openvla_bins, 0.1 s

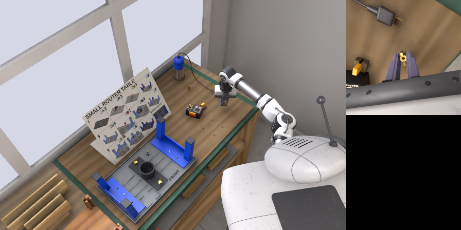R 277 -63 1755, 4 61 79, 100 4 -7, 14. Base. Camera 1392, -4 -62 -78

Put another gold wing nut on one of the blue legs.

120 125 113 138 125 126 0 128 128 128
